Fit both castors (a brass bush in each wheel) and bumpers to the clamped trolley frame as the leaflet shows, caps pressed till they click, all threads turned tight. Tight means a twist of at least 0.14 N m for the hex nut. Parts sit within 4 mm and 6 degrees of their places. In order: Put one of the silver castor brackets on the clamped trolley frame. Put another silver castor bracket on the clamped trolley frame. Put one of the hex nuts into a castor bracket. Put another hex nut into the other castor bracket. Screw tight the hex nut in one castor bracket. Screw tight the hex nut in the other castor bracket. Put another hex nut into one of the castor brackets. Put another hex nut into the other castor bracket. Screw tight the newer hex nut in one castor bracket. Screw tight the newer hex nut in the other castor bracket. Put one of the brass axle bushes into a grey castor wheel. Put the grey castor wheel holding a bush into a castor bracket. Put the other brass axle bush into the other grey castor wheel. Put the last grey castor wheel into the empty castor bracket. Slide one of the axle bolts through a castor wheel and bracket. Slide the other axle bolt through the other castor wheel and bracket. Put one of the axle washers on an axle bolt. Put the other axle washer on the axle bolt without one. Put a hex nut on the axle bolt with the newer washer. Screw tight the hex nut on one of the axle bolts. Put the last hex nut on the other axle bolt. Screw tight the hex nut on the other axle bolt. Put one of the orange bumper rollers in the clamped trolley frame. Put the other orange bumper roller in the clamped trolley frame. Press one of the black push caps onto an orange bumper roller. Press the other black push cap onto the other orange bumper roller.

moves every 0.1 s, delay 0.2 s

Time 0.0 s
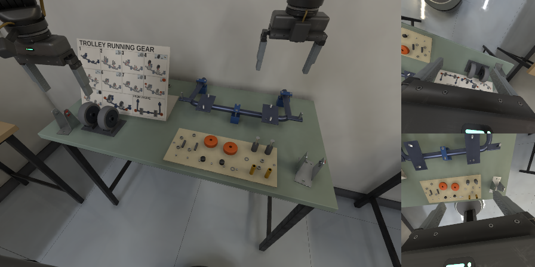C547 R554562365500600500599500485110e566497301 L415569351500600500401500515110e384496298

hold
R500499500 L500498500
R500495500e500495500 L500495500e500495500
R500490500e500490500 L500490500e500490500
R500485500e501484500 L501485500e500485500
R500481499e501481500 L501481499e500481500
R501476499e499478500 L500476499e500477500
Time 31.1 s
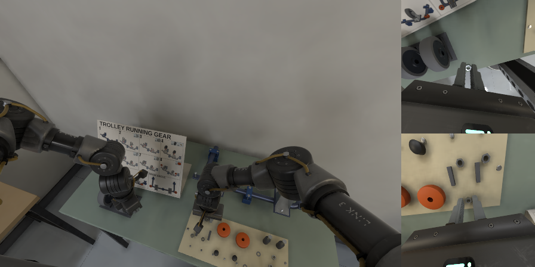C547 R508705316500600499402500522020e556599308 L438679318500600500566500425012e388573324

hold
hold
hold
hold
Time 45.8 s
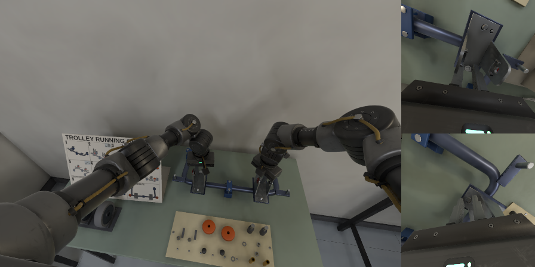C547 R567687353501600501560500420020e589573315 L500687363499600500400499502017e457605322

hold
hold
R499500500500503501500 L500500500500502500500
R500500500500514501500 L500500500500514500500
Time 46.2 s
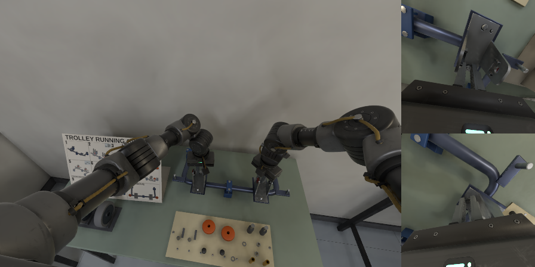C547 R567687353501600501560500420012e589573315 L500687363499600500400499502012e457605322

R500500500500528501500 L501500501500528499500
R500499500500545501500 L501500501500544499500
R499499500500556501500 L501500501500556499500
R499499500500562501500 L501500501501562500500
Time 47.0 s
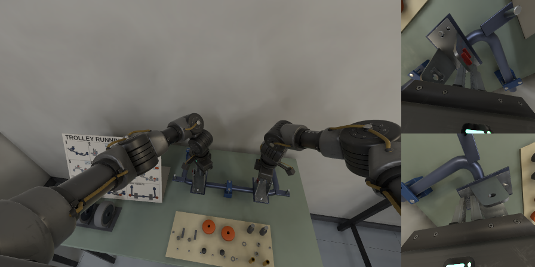C547 R567687353501600500448500414012e593581312 L500687363500600500464500593012e457601325

R500499500500564501500 L501500500500565500500
R500499500500564500500 L501500500500564500500
R500499500500563500500 L501500500500564500500e501488506
R500499500500563500500 L501500500500563500500
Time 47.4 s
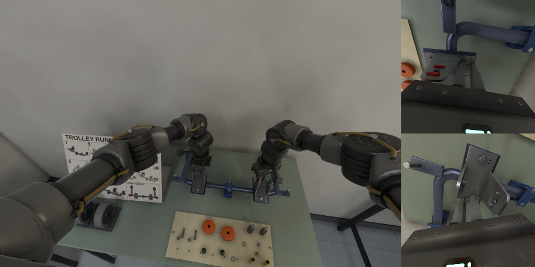C547 R567687353500600499401500485012e595587309 L500687363500600500548500587012e457597327

R500499500500564500500 L501500500500564500500
R500499500500564500500 L501500500500563500500
R500499500500563500500 L501500500500563500500
R500499500500564500500 L501500500500564500500
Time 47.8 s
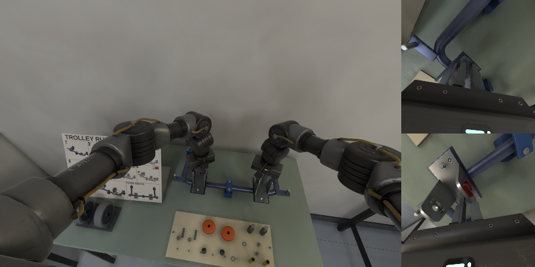C547 R567687353499600499424500565012e596592306 L500687363500600500598500521012e458593329

R500499500499564500500e499508495 L501500500500564500500
R500499500499564500500 L500499500500564500500
R500499500500563500500 L500499500500563500500
R500499500500564500500 L500499500500564500500
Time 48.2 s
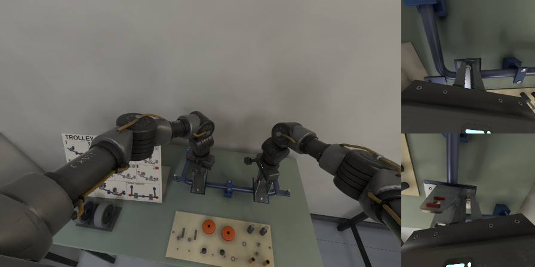C547 R567687353499600500500500600012e596596304 L501687363500600500579500439012e459588330

R500499500500564500500 L500499500500564500500
R500499500499563500500 L500499500500563500500
R500499500500561500500 L500499500500561500500
R500499500500553500500 L500499501500553500500
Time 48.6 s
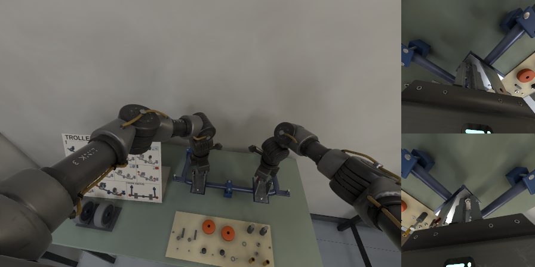C547 R567687353499600500576500565012e595601302 L500687363500600500505500400012e460583332

R500499500500541500500 L500499501500541500500
R500499500500524501500 L500499501501523500500
R500499500500509500510 L500499501501509500510
R500499500500501500508 L500499501500501500508
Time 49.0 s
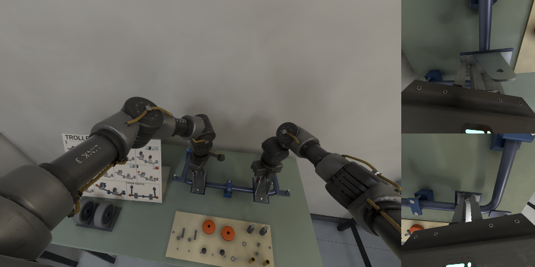C547 R567687353499600500599501512012e594604301 L500687363500600500449500414012e462579333

L500499501500500500500
hold
R499500499500498500500 L500500499500498500500
R499500499500487500500 L500500499500486500500
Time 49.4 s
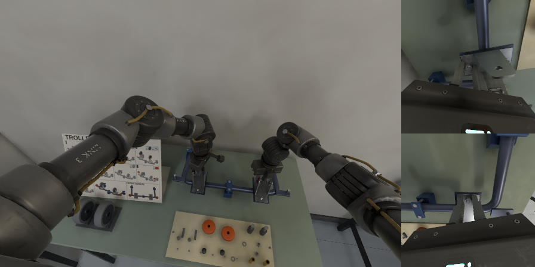C547 R567687353499600501599500511020e594604301 L501687363500600500448500415020e462579333

R499500499500473500500 L500500500500472500500
R500500500500456500500 L499500500500456500500
R500500500500444500500 L500500500500444500500
R500499500500437500500 L500501499500438500500
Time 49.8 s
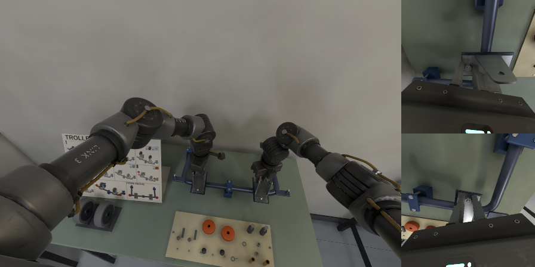C547 R567687353499600500591501542020e595602301 L501687363500600500478500402020e461581333

R500500499500436500500 L500500500500437500500
R500500500500437501500 L499500500500437500500
R500500500500436501500e503485506 L500500500500436500500
R500499500501436500500 L500501500500436500500
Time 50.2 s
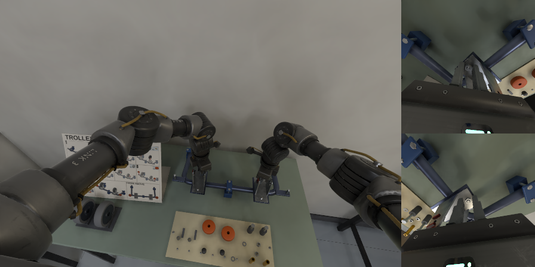C547 R567687353499600500527501596020e595598303 L501687363500600500559500419020e459587331

R501500499501437500500 L500501499500437500500
R501500499500436500500 L500500500501436500500
R500500500500437500500 L500500500501437500500
R499499500500436500500 L500500499500436500500
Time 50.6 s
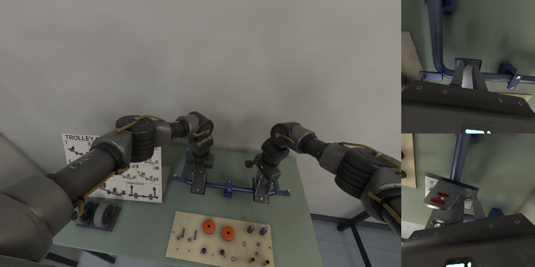C547 R567687353499600499445500583020e596593306 L501687363500600500600500493020e458592329

R500500500501437500500 L500500499500436500500
R500500500501436500500 L500500499500436500500
R500500500500437500500 L500500500500437500500
R500499500500436500500 L500500500500437500500
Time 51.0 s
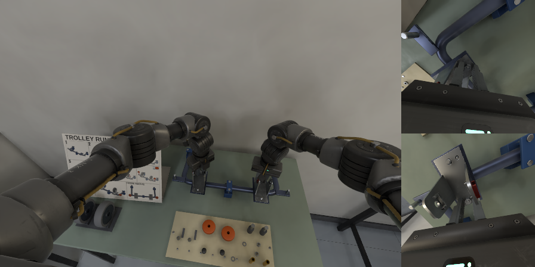C547 R567687353500600499401500512020e596588308 L501687363500600500570500572020e457596327

R500499500500436500500 L500500500500437500500
R500499500500437500500 L500500499500437500500
R500500500500436500500 L500500500500436500500
R500500500500436501500 L500500500501436500500
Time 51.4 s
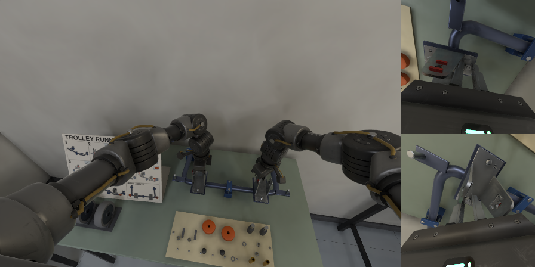C547 R567687353501600499427500432020e594583311 L500687363500600500491500600020e457599326

R500500500500436501500 L500500500501436500500
R500499500500437500500 L500500499500436500500
R500499501501438500500 L500500500500438499500
R500499500501447500500 L500500500500447499500
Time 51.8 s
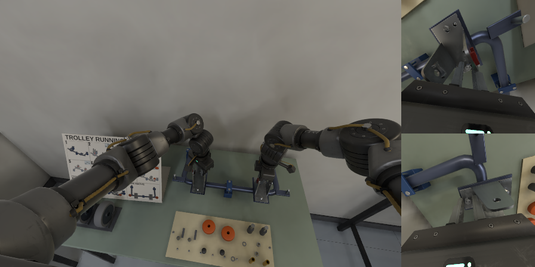C547 R567687353500600500504500400020e592577313 L501687363500600500419500558020e457603324

R500500499500460500500 L499500500500460500500
R499500500500477500500 L500500500500477500500
R500500500 L500500499500491500500
hold
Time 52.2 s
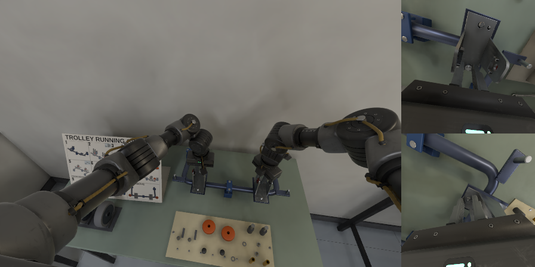C547 R567687353500600501558500419020e590573315 L501687363500600500400500504020e457606322

R500499500500500500500
R500500500
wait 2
R500500499500500500480 L500500500500500500480
hold
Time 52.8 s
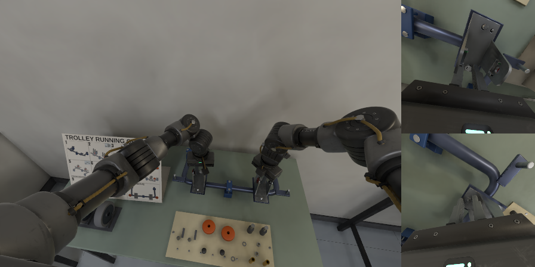C547 R567687353500600501559500420020e590573315 L501687363500600500400500503020e456606322

hold
hold
hold
hold
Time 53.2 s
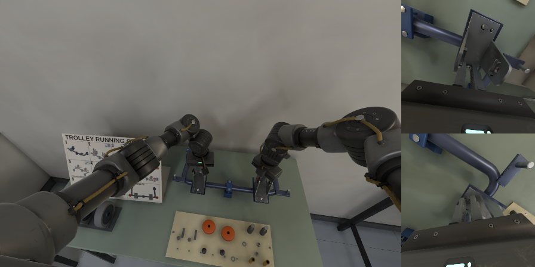C547 R567687353500600501559500420012e590573314 L500687363500600500400500503012e456606322

R500500500500507500500 L501500500500507500500
R500500500500520500500 L501500500501519500500
R500500500500536500500 L501500500501536500500
R500500500500550500500 L501500500500551500500
R500500500500559500500 L501500500500560501500
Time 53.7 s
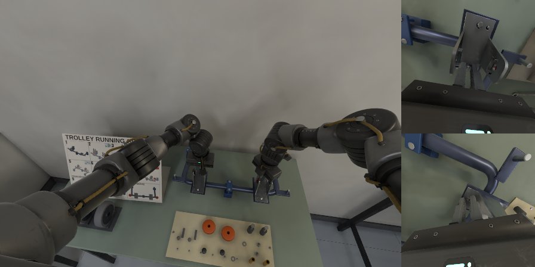C547 R568687353501600500538500408012e591575314 L501687363500600500403500526012e456605322

R500500500500563500500 L501500500500563501500
R500500499500564500500 L501500500500564500500
R500500499500564500500 L501500500500564500500
R500500499500564500500 L501500500500564500500
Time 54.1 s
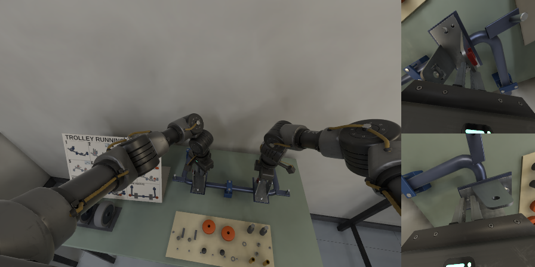C547 R567687353501600500458500409012e593581312 L500687363500600500454500589012e457601325

R500500499500564500500 L501500500500564500500e501488506
R500499499500564500500 L501500500500564500500
R500499499500563500500 L501500500500564500500
R500499499500563500500e502510495 L501500500500564500500
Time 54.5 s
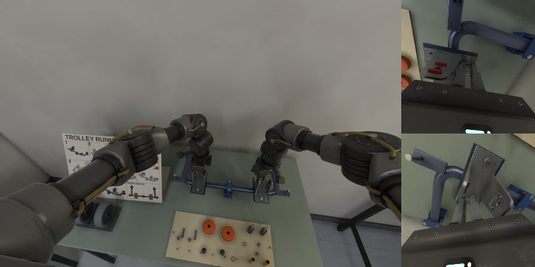C547 R568687353501600500403500474012e595586309 L500687363500600500538500593012e457597327

R499499499500563500500 L501500500500564500500
R499499499500564500500 L501500500501565500500
R499499499500563501500 L501499500501564500500
R499499499499563501500 L501499501500564500500
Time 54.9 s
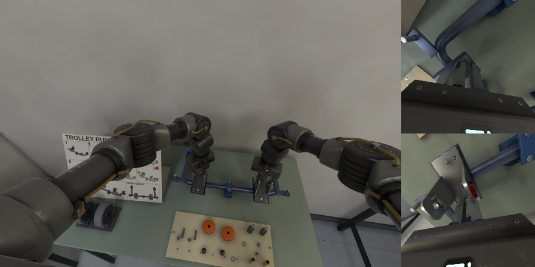C547 R567687353500600500417500556012e596591307 L500687363499600500595501531012e458594328

R499499499499563501500 L501499501500563500500
R499499499499563500500 L501499501500563500500
R499499499500564500500 L501499501500564500500
R499499499500564500500 L501499501500564500500
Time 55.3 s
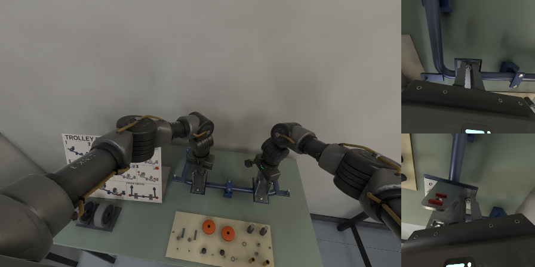C547 R567687353499600500489500599012e596596304 L500687363500600500585500448012e459589330

R499499499500564501500 L501499501501564500500
R499499500499563501500 L501499501501563500500
R499499500499563500500 L501499501500564500500
R499499500500557500500 L501499501500558500500
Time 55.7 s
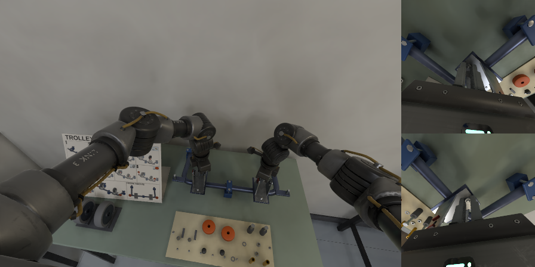C547 R567687353499600500569500572012e595601302 L500688363499600500515500401012e460584332

R499499500500548500500 L501499501500548500500
R500499500500532501500 L501499501501532500500
R500499500500516500500 L501499501501516500500
R500499500500504500510 L501499501501505500510
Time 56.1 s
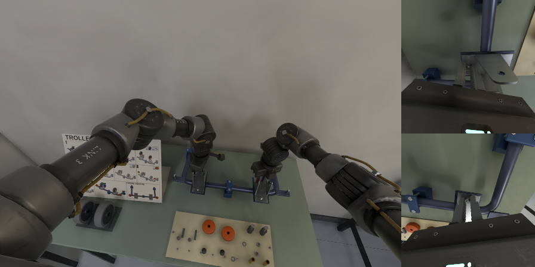C547 R567687353500600500599500515012e594604300 L500688363499600500452500413012e462580332

R500499500500500500508 L501499501500500500508
hold
hold
hold
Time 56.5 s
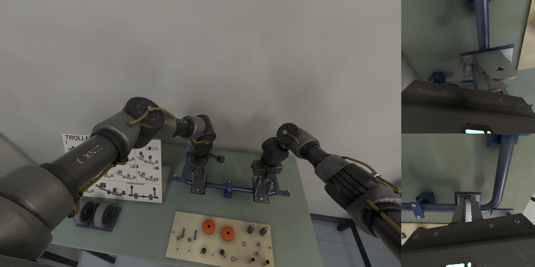C547 R567687353500600501599500511021e594604300 L501687363500600500448500415020e463580332

hold
R499500500500493500500 L499500500500493500500
R500500500500481500500 L499500500500480500500
R500500500500464500500 L500500500500464500500
R500500499500449500500 L500500499501449499500
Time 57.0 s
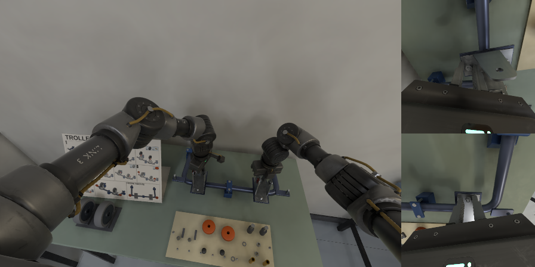C547 R567687353499600501598500517020e594604300 L500687363499600500453500412020e462581332

R499500499500440500500e504488506 L500500499501440500500
R500499499500437500500 L499500500500437500500
R500499500500437500500 L500500500500437500500
R501500500500437500500 L500500500500437500500
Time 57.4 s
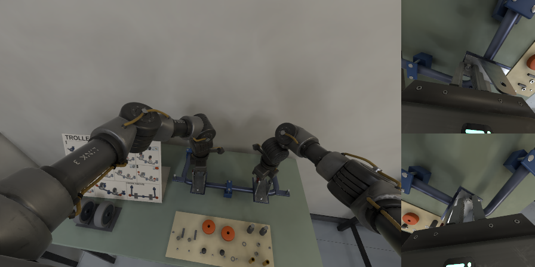C547 R567687353499600500565500576020e595600303 L501687363499600501521501402020e460585331

R500500500500436500500 L500500499501437500500
R500500500500436500500 L500501500501436499500
R499500500500436500500 L500501500501436499500
R500500500500436500500 L499501500500436500500
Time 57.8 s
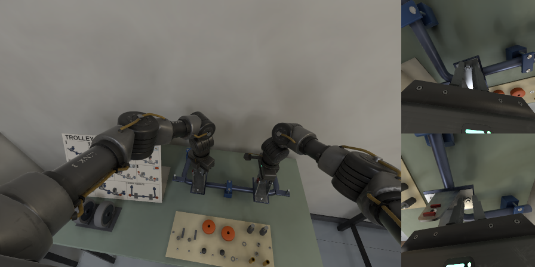C547 R567687353500600499484501599020e595595305 L500687363499600501588501452020e458590330

R500500500500437501500 L500500500500437500500
R501500499500436501500 L501500499500436500500
R500500500500436500500 L500500499500436500500
R500499500501436500500 L500500500500436500500
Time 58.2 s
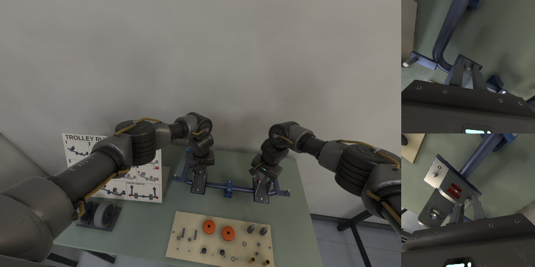C547 R567687353500600499415500552020e595591307 L501687363500600500594500535020e458595328

R499499500501437500500e499484507 L500500500501437500500
R500499500500436500500 L500500500501436500500
R500500500500436500500 L500500499501437500500
R500500500500437500500 L500500499500437499500
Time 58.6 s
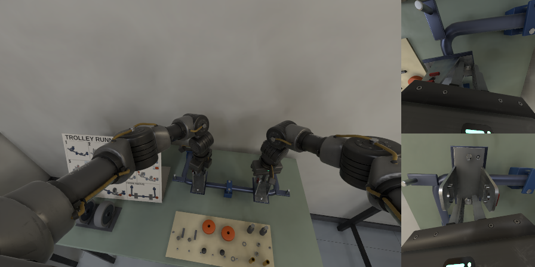C547 R567687353500600500405500468020e595585310 L501688363499600500533500594020e458598326

R500500500500437500500 L500500500500437499500
R500499500500436500500 L500500500500436500500
R500499500500436500500 L500500500500436500500
R500499499500437500500 L500500499501436500500
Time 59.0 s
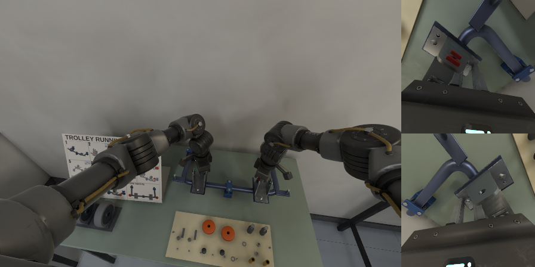C547 R567688353501600500462500407020e593579312 L501688363500600500450500587020e457602324

R500500499500442500500 L499499500501442500500
R499500500500453500500 L500500500500453500500
R499500500500468501500 L500500500500468500500
R500500500500485501500 L500501499500484500500
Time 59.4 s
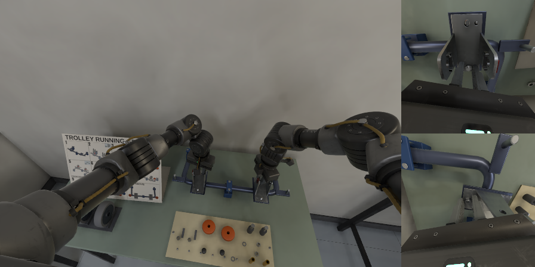C547 R567687353501600501542500409020e590574314 L500687363500600500403499523020e457605322

hold
R501499500500500500500
R500499500
L500499500
